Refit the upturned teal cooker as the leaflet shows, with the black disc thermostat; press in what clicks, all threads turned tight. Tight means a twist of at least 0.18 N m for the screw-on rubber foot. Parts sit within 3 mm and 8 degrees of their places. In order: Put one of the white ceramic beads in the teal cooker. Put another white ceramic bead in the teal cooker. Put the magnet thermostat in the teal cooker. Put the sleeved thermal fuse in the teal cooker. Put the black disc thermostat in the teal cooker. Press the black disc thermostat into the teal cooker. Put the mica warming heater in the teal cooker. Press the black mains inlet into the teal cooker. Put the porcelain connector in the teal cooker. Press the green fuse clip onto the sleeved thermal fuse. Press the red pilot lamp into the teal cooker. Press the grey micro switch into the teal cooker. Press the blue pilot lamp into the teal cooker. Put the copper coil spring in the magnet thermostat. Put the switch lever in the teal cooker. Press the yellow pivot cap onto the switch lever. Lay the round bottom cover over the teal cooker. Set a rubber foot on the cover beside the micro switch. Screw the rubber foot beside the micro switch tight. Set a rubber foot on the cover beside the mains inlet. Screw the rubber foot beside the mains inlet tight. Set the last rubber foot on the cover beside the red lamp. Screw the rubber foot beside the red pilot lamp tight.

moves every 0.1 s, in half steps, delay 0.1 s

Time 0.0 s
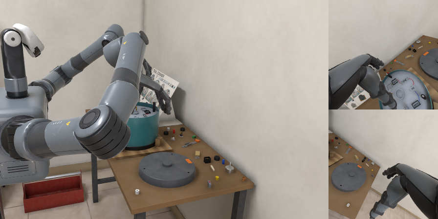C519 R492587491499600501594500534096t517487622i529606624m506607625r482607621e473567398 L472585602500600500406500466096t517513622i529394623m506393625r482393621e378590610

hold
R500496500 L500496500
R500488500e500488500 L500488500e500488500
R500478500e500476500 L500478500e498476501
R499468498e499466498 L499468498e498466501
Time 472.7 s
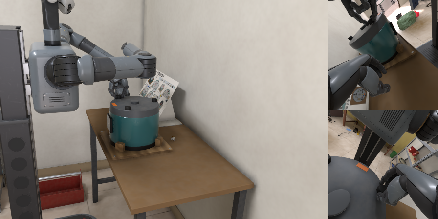C519 R446615622498600500403498474020t517527623i525564624m506563624r487540564e484560547 L442646668500600500447500585029t517476623i526430625m506431624r487460567e361546681

R499500498500560500500r500500497
R502500499500588500500t502514496r500500497e533480429
R502500499500598500500t502516496i499493498
R502500499500598500500t502517496i499492498m500492497r500501497
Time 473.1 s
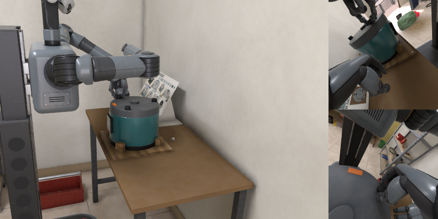C519 R446615622499600499402499522019t516527623i525564624m506563624r487540560e490555533 L442646667500600500447500585029t517476623i526430625m506431624r487460567e361546681

R501500497502594499500t503518495i499491497m500491496e508432435
R501500497502586499500e492404458
R501500497500568500500i499490497r500501499e478400481
R501500497500552500500e463396502
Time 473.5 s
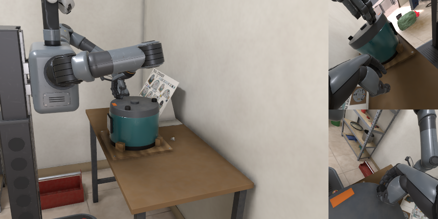C519 R446614622498600499438500578019t517528623i525564624m506563624r487541557e488537524 L442646668500600500447500585029t517476623i526430625m506431624r487460567e361546681

R503500498502546499500e449390514
R503500498502546499500
R501502494500550500500
R501502494500558500500
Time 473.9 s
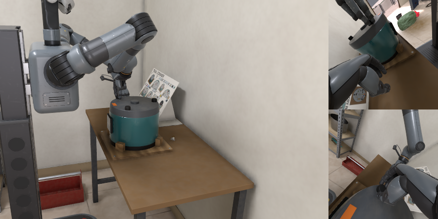C519 R445615622498600499469500595019t517528623i525564624m506563624r487542557e481522526 L442646668500600500447500585029t517476623i526430625m506431624r487460567e361546681

R502500496500564500500
R502500496501574497500e515538512
R501500497501588497500
R502500499501598497500e488508558
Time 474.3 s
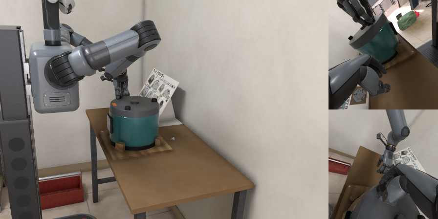C519 R445615622497600500521501598019t517529623i525565625m506563624r487542557e485531527 L442646668500600500447500585029t517476623i526430625m506431624r487460567e361546681

R502500499499600498500
R502500499499602498500e464496585
R502500499500600496500
R502500499500600496500e455506582
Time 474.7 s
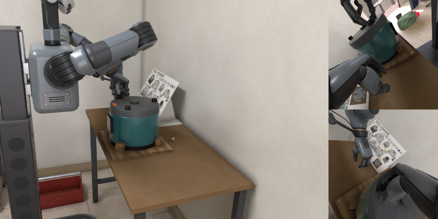C519 R445615622496600501583503556019t518529623i525565625m506563624r487542557e479531544 L442646668500600500447500585029t517476623i526430625m506431624r487460567e361546681

R502500499499600498500
R501500497499574498500
R501500497499532498500
hold
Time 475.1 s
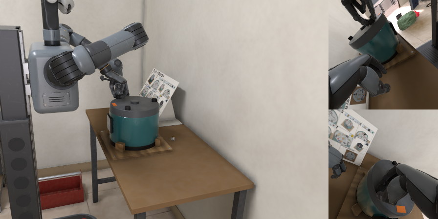C519 R445615622497600500600503498018t518528623i525564624m506562624r487542557e473534555 L442646668500600500447500585029t517476623i526430625m506431624r487460567e361546681

hold
Rt501516495m500493497r500501500
Rt500508498i500495499m500497499
Rt499500500i500501500m500501500r500499500
Rt500499500r500499500
Rt500499500i500502500m500502500
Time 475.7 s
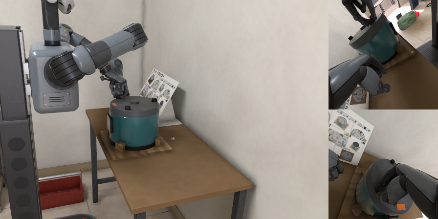C519 R446615622498600500600502497022t518526623i525566625m506563624r487542557e472534555 L442646668500600500447500585029t517476623i526430625m506431624r487460567e361546681

Rt500499500i500502500m500502500
R500500500t500498500i500502500m500502500
hold
Rm500501500
Rt499500500m500503500r500499502
Rr500499505
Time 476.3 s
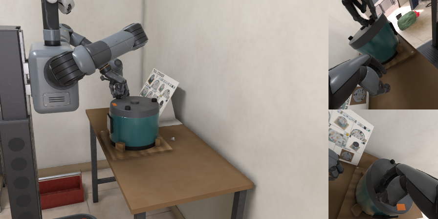C519 R446615622498600500600502497027t518524623i525568625m506566624r487541557e472534555 L442646667500600500447500585029t517476623i526430625m506431624r487460567e361546681

R500500500500474500500i500501500r500499505
R502500499501432502500m500501500r500499506e526482455
R502500499501408502500r500500505
R501498497501400502500
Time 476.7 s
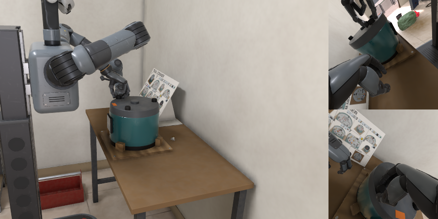C519 R446615622497600500592502539028t517524623i526569625m506568624r487540565e477531547 L442646668500600500447500585029t517476623i526430625m506431624r487460567e361546681

R501500497500400500500r500500502e541498416
R500500500500400500500
R498500501499400503500e530504421
R500500500499400503500
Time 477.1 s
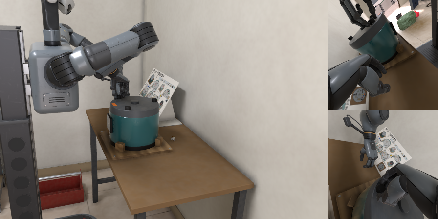C519 R446615622498600499540502592028t517524623i526569625m506568624r487540566e485531530 L442646668500600500447500585029t517476623i526430625m506431624r487460567e361546681

R502500499501408502500e502482456
R502500499501422502500
R501498502501432502500
R502498503501440502500e465444520
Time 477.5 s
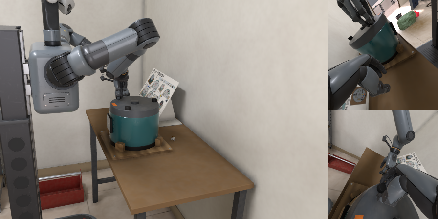C519 R446615622498600499479501598028t517524623i526570625m506569624r487540566e482524525 L442646667500600500447500585029t517476623i526430625m506431624r487460567e361546681

R502498503503450501500i500499500e490486514
R499498503500456500500e529550493
R499500498498456501500e548590486
R501500497498452501500e546608489
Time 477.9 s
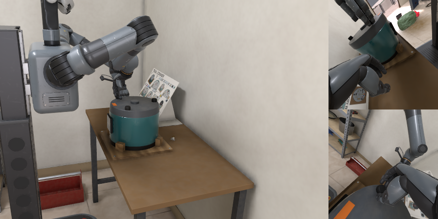C519 R446615623498600500446499584028t517524623i526569625m506569624r487540566e486531525 L442646668500600500447500585029t517476623i526430625m506431624r487460567e361546681

R500500500500434500500e537626505
R500502500500414500500
R500500500500404500500
R498500501500400500500e481548574
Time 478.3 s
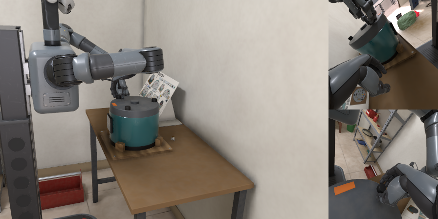C519 R447614622498600500408498539028t517524623i526569625m506569624r487540566e490554531 L442646667500600501447500585029t517476623i526430625m506431624r487460567e361546681

R498500501499398498500
R498500501499402498500e462516589
R498500501499436498500
hold
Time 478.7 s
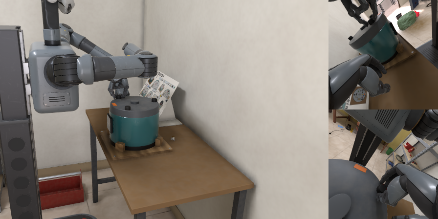C519 R446614623497600500403497478028t517524623i526569625m506569624r487540566e485559544 L442646668500600500447500585029t517476623i526430625m506431624r487460567e361546681

hold
Rt500502500i500497500m500499500
Rt500505500i499495500m500496500
R498500501500500500500i499495500
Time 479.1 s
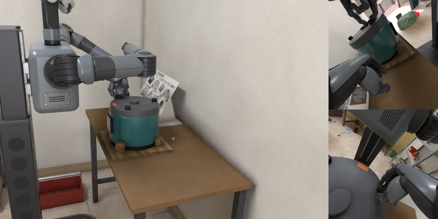C519 R446614622498600500403498474024t517526623i525567625m506567624r487540566e484559547 L442646667500600500447500585029t517476623i526430625m506431624r487460567e361546681

Rt500504500i500499500m500496500
Rt500499500m500496500
Rt500506498i500495498m500498499
Rt501513497i499491498m500496498r500500497
Ri499493498
